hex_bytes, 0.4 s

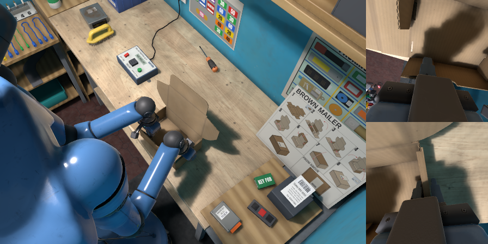R 36 1166 507, 31 94 15, 71 -12 -70, 22. L -139 1131 591, 0 100 1, 72 1 -70, 0. Base. Camera 1188, 0 87 50, 100 0 0

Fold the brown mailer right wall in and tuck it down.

8318197757FD80D7F6E17800800800800800800FEE800800800
